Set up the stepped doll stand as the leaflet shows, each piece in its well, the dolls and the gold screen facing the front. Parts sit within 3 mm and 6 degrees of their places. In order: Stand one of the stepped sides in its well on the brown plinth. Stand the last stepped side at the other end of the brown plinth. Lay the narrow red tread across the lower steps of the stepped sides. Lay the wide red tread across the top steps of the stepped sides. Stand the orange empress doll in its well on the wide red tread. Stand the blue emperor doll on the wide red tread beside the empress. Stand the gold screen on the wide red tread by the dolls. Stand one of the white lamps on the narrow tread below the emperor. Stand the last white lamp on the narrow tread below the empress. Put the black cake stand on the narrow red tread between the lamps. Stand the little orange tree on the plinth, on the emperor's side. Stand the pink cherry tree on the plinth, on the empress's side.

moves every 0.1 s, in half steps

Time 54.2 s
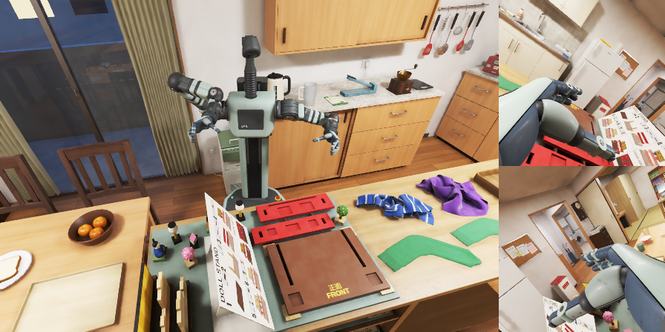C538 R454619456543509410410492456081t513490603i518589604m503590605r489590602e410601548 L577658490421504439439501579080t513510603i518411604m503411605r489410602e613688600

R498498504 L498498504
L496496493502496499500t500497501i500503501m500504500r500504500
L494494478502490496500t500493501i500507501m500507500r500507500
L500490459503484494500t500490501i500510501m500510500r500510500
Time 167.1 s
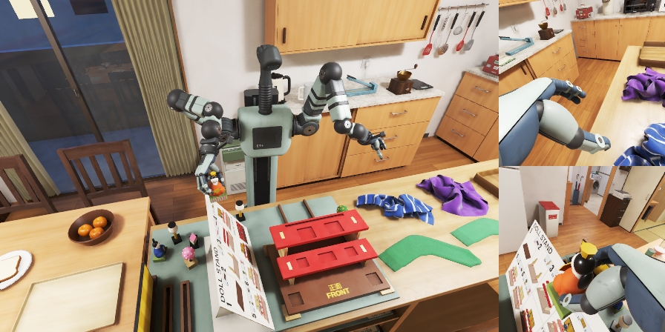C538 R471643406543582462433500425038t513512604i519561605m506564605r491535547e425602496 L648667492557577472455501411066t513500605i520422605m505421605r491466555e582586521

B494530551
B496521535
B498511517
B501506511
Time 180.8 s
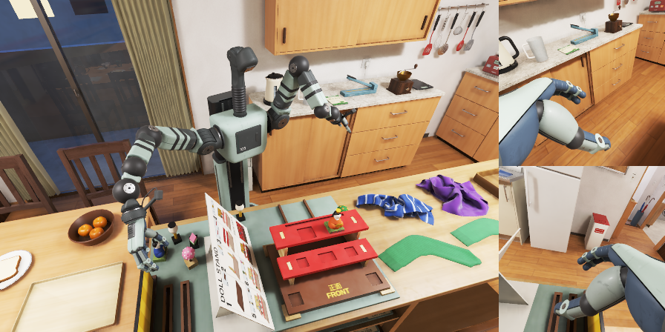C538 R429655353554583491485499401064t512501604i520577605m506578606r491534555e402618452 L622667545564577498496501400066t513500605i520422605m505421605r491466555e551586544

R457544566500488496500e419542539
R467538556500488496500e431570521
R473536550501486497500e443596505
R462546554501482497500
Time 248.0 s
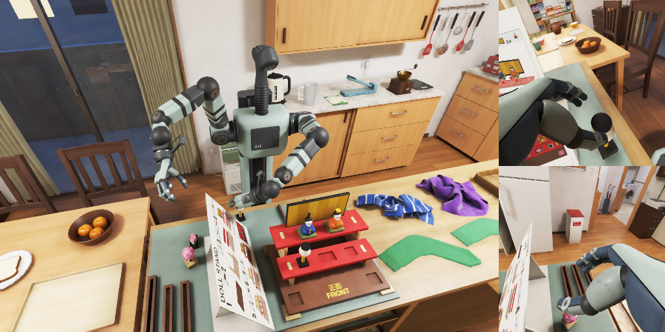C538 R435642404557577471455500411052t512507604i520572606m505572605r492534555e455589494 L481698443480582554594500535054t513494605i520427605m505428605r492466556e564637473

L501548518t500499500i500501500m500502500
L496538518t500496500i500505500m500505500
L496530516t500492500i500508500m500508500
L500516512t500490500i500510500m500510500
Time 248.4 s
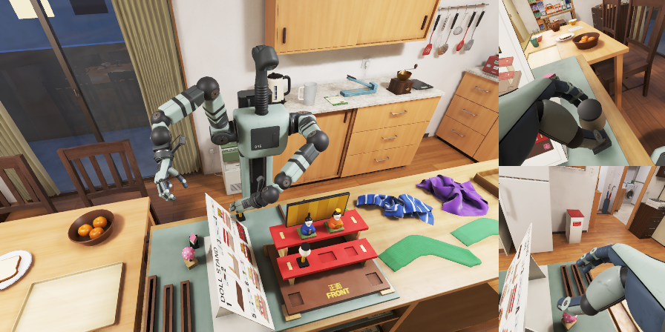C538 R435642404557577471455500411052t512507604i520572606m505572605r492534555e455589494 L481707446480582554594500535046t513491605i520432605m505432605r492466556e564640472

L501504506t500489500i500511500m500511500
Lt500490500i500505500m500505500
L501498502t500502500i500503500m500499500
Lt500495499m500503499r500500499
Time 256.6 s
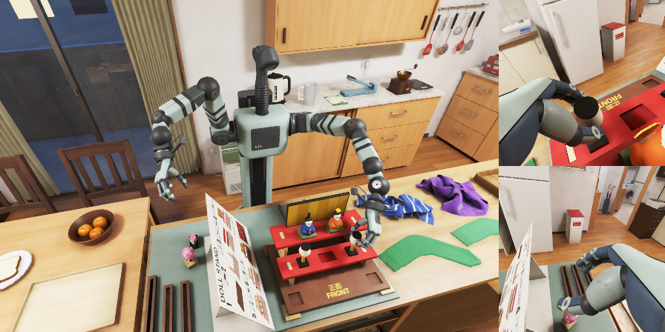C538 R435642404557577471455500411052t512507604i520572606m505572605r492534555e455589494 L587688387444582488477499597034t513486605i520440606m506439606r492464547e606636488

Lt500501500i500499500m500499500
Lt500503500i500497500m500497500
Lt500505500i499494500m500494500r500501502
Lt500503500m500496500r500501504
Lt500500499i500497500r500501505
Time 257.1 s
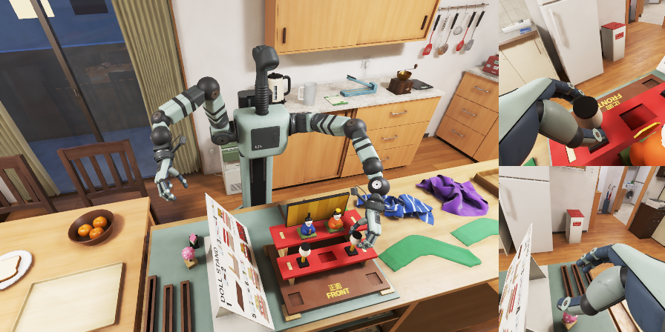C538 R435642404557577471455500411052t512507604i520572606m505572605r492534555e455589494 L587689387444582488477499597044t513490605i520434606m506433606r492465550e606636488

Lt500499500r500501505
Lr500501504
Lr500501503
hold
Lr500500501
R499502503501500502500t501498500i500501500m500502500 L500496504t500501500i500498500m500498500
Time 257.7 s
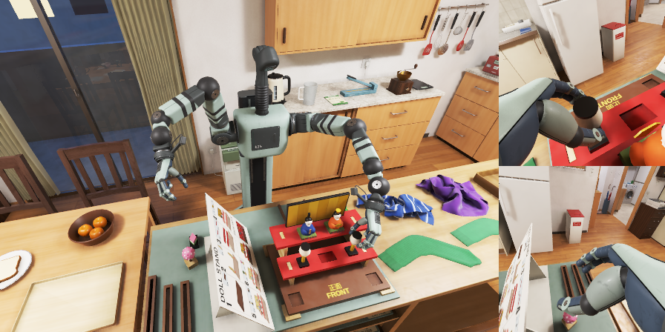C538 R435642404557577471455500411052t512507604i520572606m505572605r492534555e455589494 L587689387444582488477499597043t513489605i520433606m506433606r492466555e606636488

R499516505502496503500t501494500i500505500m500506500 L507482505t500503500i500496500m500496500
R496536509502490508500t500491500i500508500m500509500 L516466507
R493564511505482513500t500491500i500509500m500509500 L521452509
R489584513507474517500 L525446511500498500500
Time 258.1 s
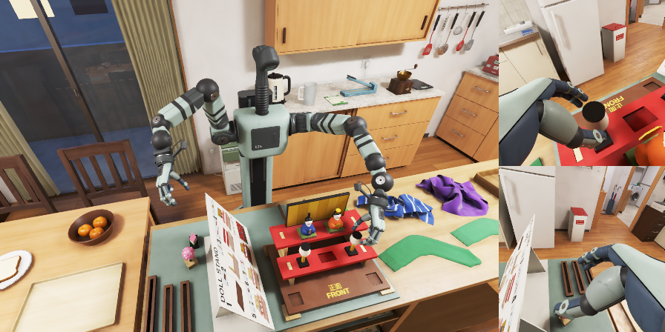C538 R434650406554581477462500408069t512499605i520580606m505580605r492534555e454591491 L590683388444582488477499597049t513491605i520430606m506430606r492466555e607633490

R489592513507470521500 L535446526499492505500t500501500
R492592514507470524500 L546450548496486514500
R495588515506468522500 L558460573495480519500
R496586516504468523500 L565472590492476518500
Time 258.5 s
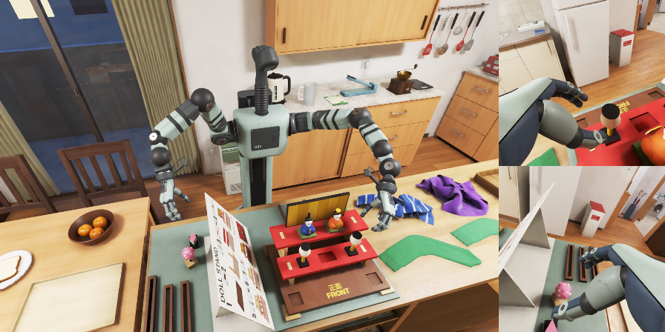C538 R432670408545589493483500401074t513496605i520583606m505583605r492534555e450596481 L599673396439577480468499595050t513492605i520429606m506429606r492466555e616629501

R495586515502468524500 L563480595493472516500e573512608
R494588513502468524500 L559484595495470512500e561520608
R493590511499468523500 L555486597497470506500
R493592511498468524500 L554488598498470501500
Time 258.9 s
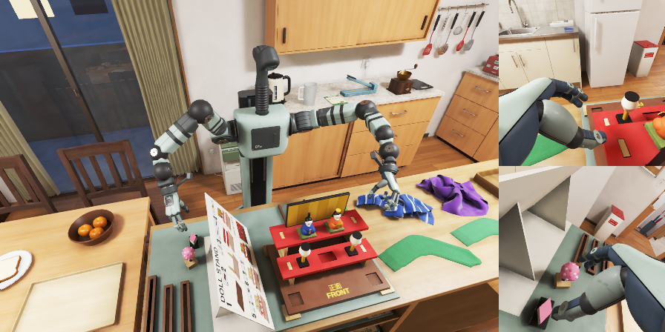C538 R430688411529596502506500400074t513496605i520583606m505583605r492534555e449605472 L612669415439571464449500586050t513492605i520429606m506429606r492466555e630632525

R494592513497470523500e505552451 L553488597501470497500
R496590514497474520500 L555490593504470495500
R497572511497480515500 L557492587508472493500
R499550507497486511500 L553494578508474491500
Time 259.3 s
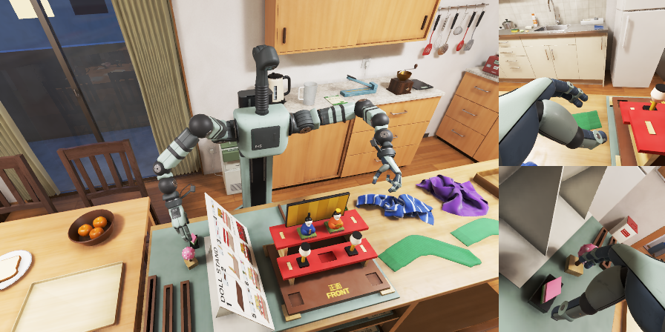C538 R429706413515599505525501403074t513496605i520583606m505583605r492534555e449615463 L624667434450573453431500573050t513492605i520429606m506429606r492466555e635640543

R498524504 L541496560509482492500e506530527
R499508503 L528500541506488494500
R498500501 L515502522505494497500
hold
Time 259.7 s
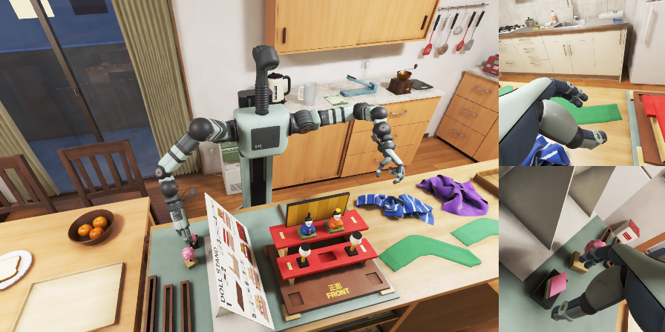C538 R429710414512599504528501404074t513496605i520583606m505583605r492534555e449617462 L631668443458577452424500565050t513492605i520429606m506429606r492466555e636645548

hold
L497498502
hold
hold
hold
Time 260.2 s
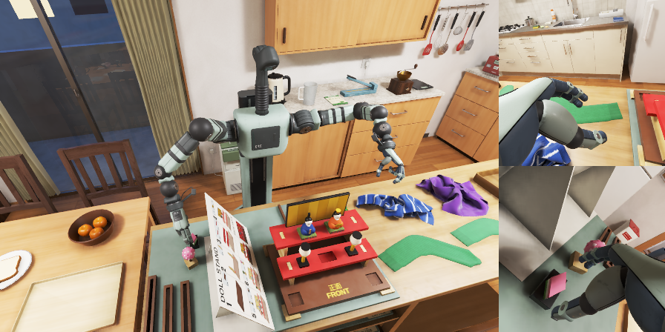C538 R429710414512599504528501404074t513496605i520583606m505583605r492534555e449616462 L631667443458577452425500566050t513492605i520429606m506429606r492466555e636645548

R498500501
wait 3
R501510502
R504524502
R506536503
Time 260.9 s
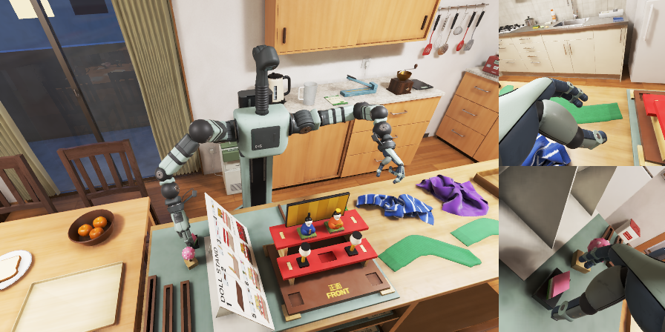C538 R430713414512599504528501404074t513496605i520583606m505583605r492534555e449618461 L631667443458577452425500566050t513492605i520429606m506429606r492466555e636645548

R508542502499498498500
R506542503
R504538502t500502500m500498500
R503532501t500505500i500496500m500495500
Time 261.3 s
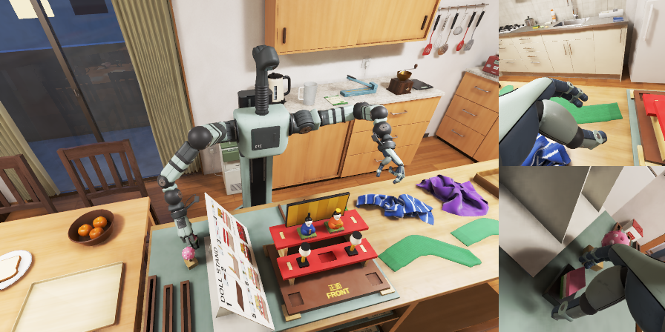C538 R431722414513599504529500404072t513497605i520583606m505582605r492534555e447623458 L631667443458577452425500566050t513492605i520429606m506429606r492466555e636645548

R501526502t500508500i500493500m500492500
Rt500510500i500490500m500490500
R499504503t500511500i500490500m500489500
Rt500502500i500490500m500495500
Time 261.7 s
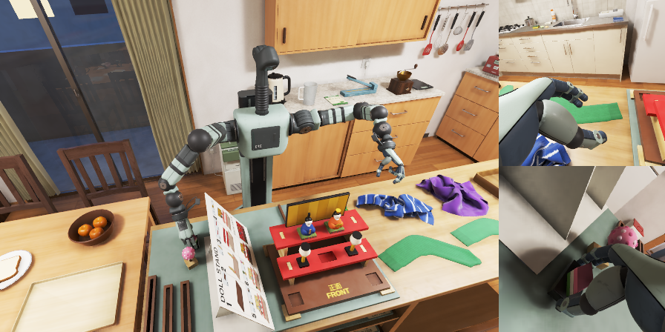C538 R431724414513599504529500404055t513505605i520572606m505572605r492534555e447626457 L631667443458577452425500566050t513492605i520429606m506429606r492466555e636645548

Rt500502500i500502500m500499500
Rt500508500i500502500m500498500r500500499
Rt500514500i499500500m500497499r500500497
Ri499497500m500495499
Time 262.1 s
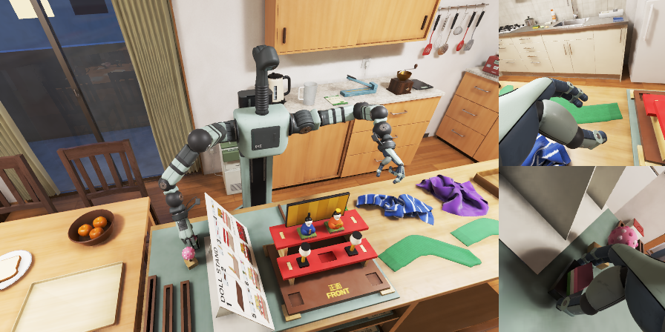C538 R431724414513599504529500404055t513506605i520574606m505573606r492534554e447626457 L631667443458577452425500566050t513492605i520429606m506429606r492466555e636645548

Ri500495500m500493499
Rm500492499r500500498
R498498501r500500498
R498488501r500500498
R499478503
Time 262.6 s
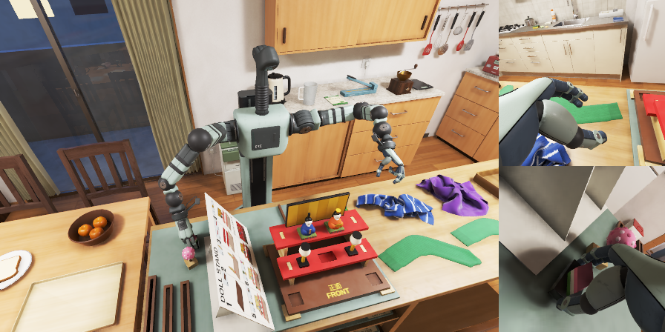C538 R431723414513599504529500404054t513507605i520573606m505573605r492534550e447625458 L631667443458577452425500566050t513492605i520429606m506429606r492466555e636645548

R499474503r500501498
R499478503
R499486503
Rr500501498
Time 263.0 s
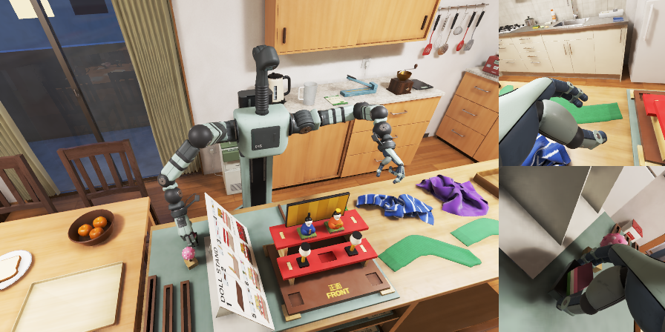C538 R431719414513599504529500404054t513507605i520573606m505573605r492535549e448622459 L631667443458577452425500566050t513492605i520429606m506429606r492466555e636645548

R498498501
hold
hold
hold
R498482501
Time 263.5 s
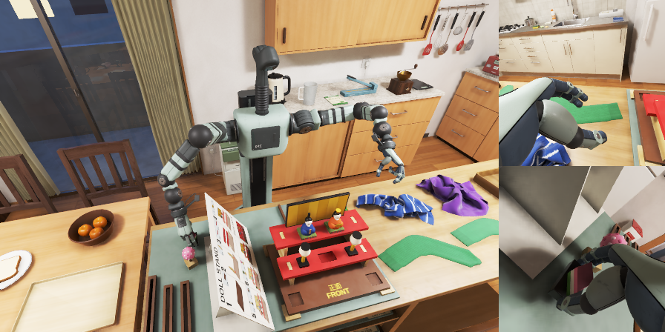C538 R431719414513599504529500404054t513507605i520573606m505573605r492536547e448622459 L631667443458577452425500566050t513492605i520429606m506429606r492466555e636645548

R497460499
R498430497
R497410495
R495396491e521450532
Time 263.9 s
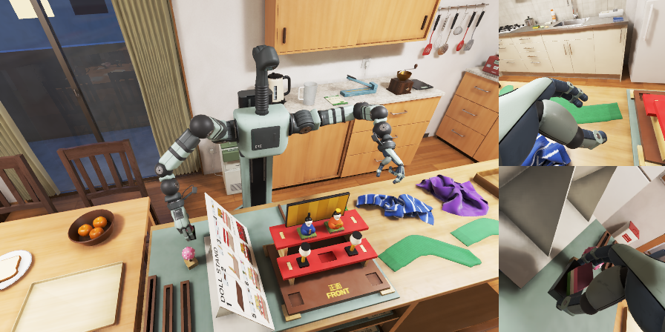C538 R431704413513599504529500404054t513507605i520573606m505573605r492536547e450614464 L631667443458577452425500566050t513492605i520429606m506429606r492466555e636645548

R496390489
R498388488500500500500
R498388488
R499388489
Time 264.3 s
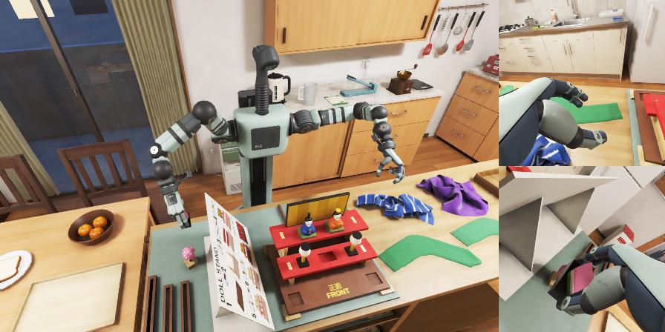C538 R431681410513599504528500404054t513507605i520573606m505573605r492536547e452604472 L631667443458577452425500566050t513492605i520429606m506429606r492466555e636645548

R500388491
R499388494498500501500
R497390495
R500394496
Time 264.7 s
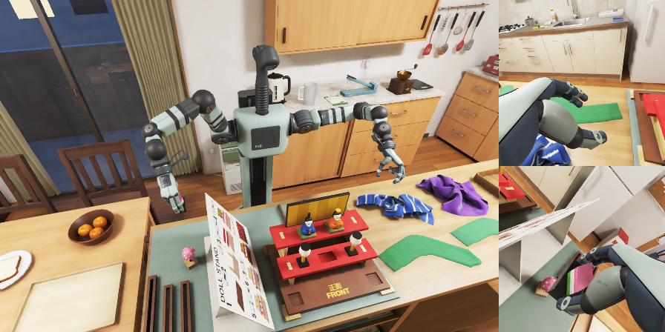C538 R431658408512599504529500404054t513507605i520573606m505573605r492536547e451597480 L631667443458577452425500566050t513492605i520429606m506429606r492466555e636645548

R497402495
R496426498
R496450498499500498500
R499476498
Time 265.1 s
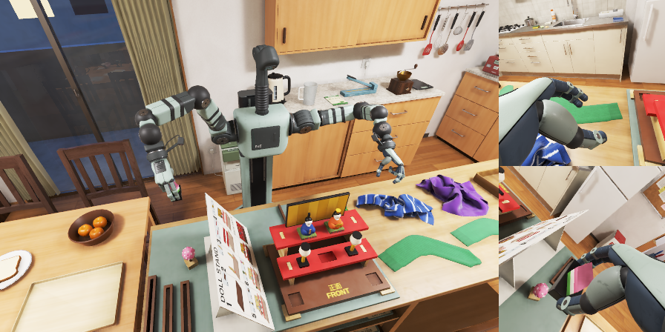C538 R430644407512599503529500404054t513507605i520573606m505573605r492536547e446594485 L631667443458577452425500566050t513492605i520429606m506429606r492466555e636645548

hold
hold
hold
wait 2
B500500502
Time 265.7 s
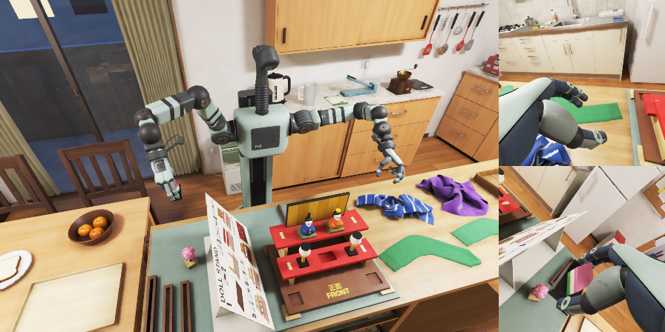C538 R431644407513599503529500404054t513507605i520573606m505573605r492536547e446594485 L631667443458577452425500566050t513492605i520429606m506429606r492466555e636645548

B499498508
B497495517
R498498504t501511499r500501500 B496492527
B495490536
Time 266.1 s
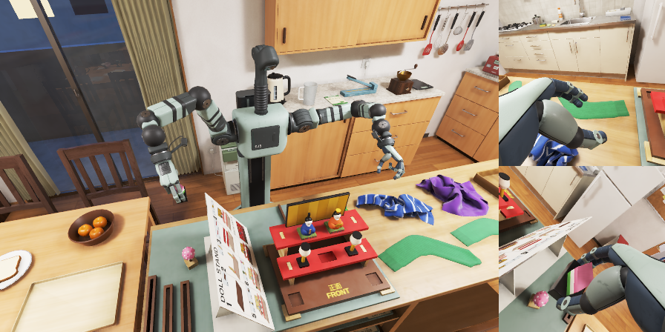C538 R437643403512599504534500406054t513507605i520573606m505573605r491536547e447594483 L634667451461577450421500561050t513492605i520429606m506429606r492466555e634645554

B494488545
B493486553
B492484560
B491482566
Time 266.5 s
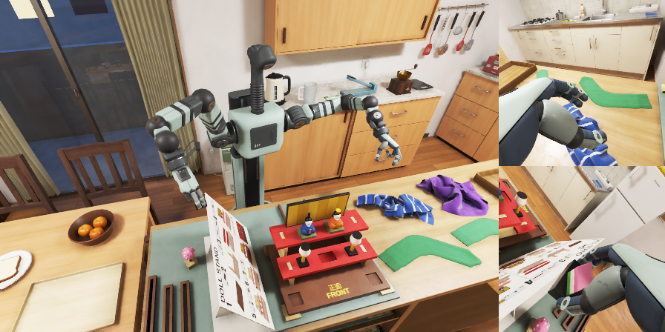C538 R454643396511599506549500413054t513507605i520573606m505573605r491537547e451594477 L642667474470577444412500548050t513492605i520429606m506429606r492466555e626645575

B490480571
B490479576
B489478580
B489478583
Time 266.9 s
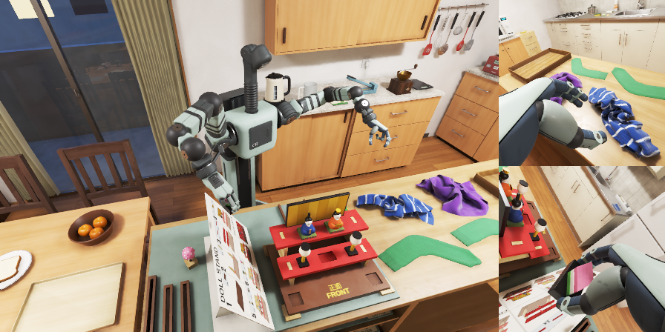C538 R481643390510599508567500426054t513507605i520573606m505573605r491537547e459594468 L646667509483577439404500527050t513492605i520429606m506429606r492466555e608645602

B489477584
B489477585
B489477584
B490477583
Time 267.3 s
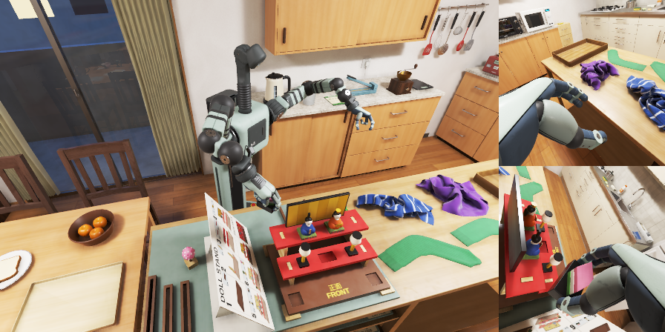C538 R511643391507599511583500444054t513507605i520573606m505573605r491537547e471594461 L642667546498577437400500502050t513492605i520429606m506429606r492466555e582645628

B490478580
B490479577
B490480571
B491482566
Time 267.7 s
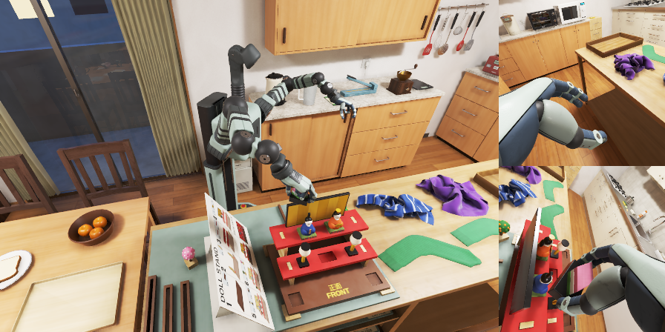C538 R536643397505599512593500464054t513507605i520573606m505573605r491537547e482594457 L630667578512577438402500481050t513492605i520429606m506429606r492466555e554645644

B492484559
B493486552
B494488544
B495490536
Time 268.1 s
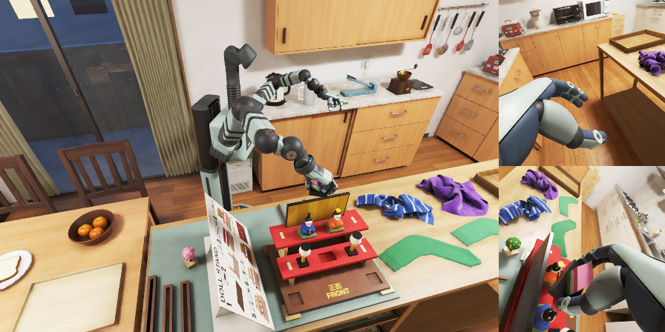C538 R552643405503599513597500478054t513507605i520573606m505573605r491537547e491594456 L619667597521577440406500467050t513492605i520429606m506429606r492466555e532645652

B496493527
B497495518
B499498509
hold
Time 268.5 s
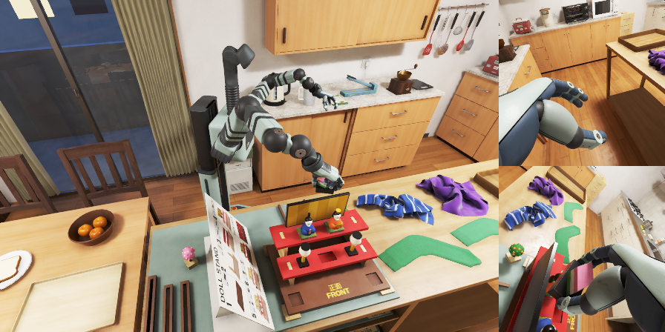C538 R557643407503599513598500482054t513507605i520573606m505573605r491537547e494594456 L615667603524577441407500462050t513492605i520429606m506429606r492466555e524645654

hold
hold
hold
hold
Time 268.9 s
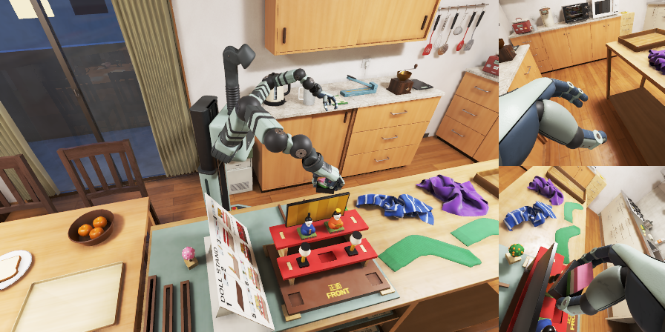C538 R557643407503599513598500482054t513507605i520573606m505573605r491537547e494594456 L615667603524577441407500462050t513492605i520429606m506429606r492466555e524645654

R501504486500498500500
R507510468500494500500
R509524447500490500500
R508538429502486499500
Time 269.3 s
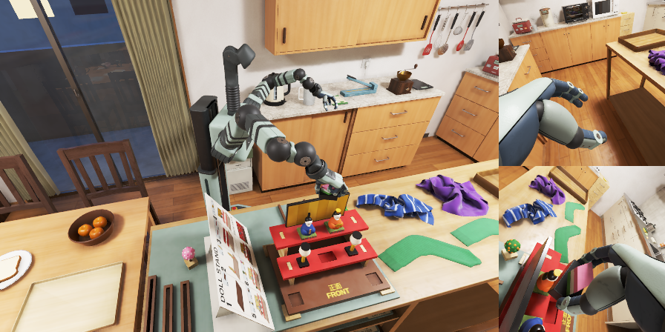C538 R559647400502599513599500487054t513507605i520573606m505573605r491537547e494599448 L615667603524577441407500462050t513492605i520429606m506429606r492466555e524645654

R504552422502482499500t499511499m500493499
R502564423500480500500
R503574432500480500500
R505580444499480498500
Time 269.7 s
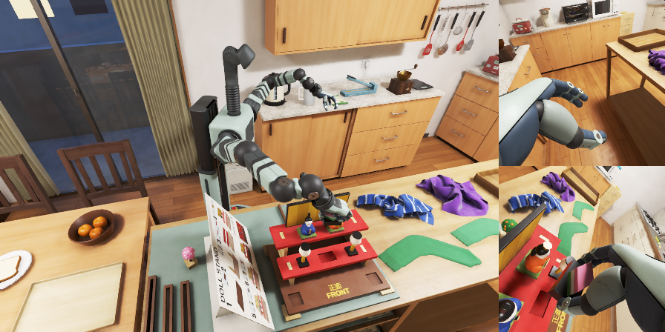C538 R560662385499599514600501502054t512507604i520573606m505573605r491537547e492621426 L615667602524577441407500462050t513492605i520429606m506429606r492466555e524645654

R507586459499480498500
R509592476500480500500
R508596491500482500500
R506598499499484498500
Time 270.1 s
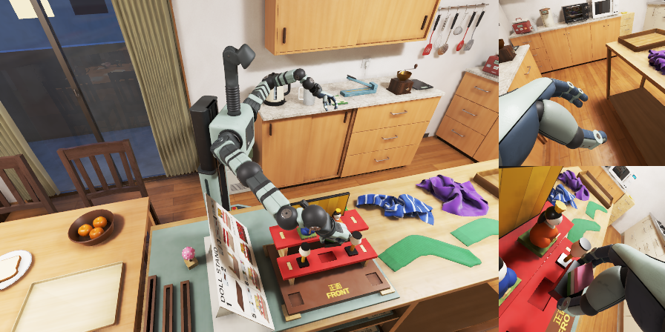C538 R561681380497599513599501516054t512507604i520573606m505573605r491537547e494638419 L615667602524577441407500462050t513492605i520429606m506429606r492466555e524645654

R505592504499486498500
R501584506500488500500
R500562504500492500500
R498542504500494500500
